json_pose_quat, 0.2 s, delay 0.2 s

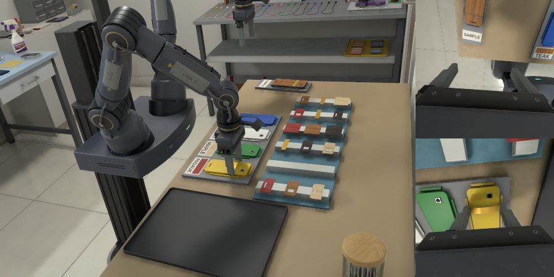R 463 -196 34, 0 0 -100, 1 -100 0, 61. L 332 384 228, 0 0 -100, 1 -100 0, 110. Base. Camera 866 -1118 712, -40 77 -50, 91 38 -14
{"right": {"position": [0.463, -0.196, 0.034], "rotation": [0.001, 1.000, 0.005, 0.002], "gripper": 0.061}, "left": {"position": [0.332, 0.384, 0.228], "rotation": [0.000, 1.000, 0.004, -0.001], "gripper": 0.110}, "base": [0.000, 0.000, 0.000]}

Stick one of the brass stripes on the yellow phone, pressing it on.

{"right": {"position": [0.464, -0.195, 0.032], "gripper": 0.068}}
